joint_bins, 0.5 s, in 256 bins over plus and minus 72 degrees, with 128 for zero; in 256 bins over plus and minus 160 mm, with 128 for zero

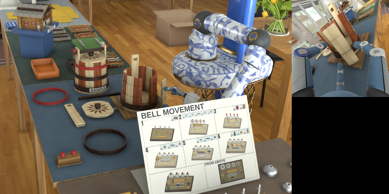R joints -94 83 -35 100 -20 73 -58, 346 136 94, 41 -91 -4, -42 -15 -90, 77, tips 0 -46 147, 41 24 147, -40 23 147. Torso joints 580. Base. Camera 1337 1449 899, -50 -75 -44, -84 53 4

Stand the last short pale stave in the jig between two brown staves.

113 92 103 153 152 104 167 85 128 141 128 116 121 128 140 122 128 128 128 128 128
